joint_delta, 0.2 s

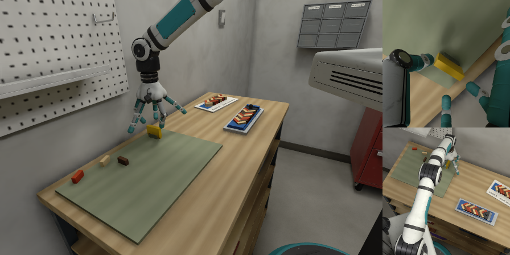R joints -57 70 54 0 56 27, 448 590 892, 0 0 -100, 87 49 0, 73, tips 0 -45 147, 113 -37 129, 26 36 146, -26 36 146, -113 -37 129. Torso joints 785. Base. Camera -266 585 1207, 88 -16 -45, -20 -98 -3

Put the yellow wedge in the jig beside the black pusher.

R501521489500491497492t500505500i501500500m497497500r502497500l500500500 B500500500
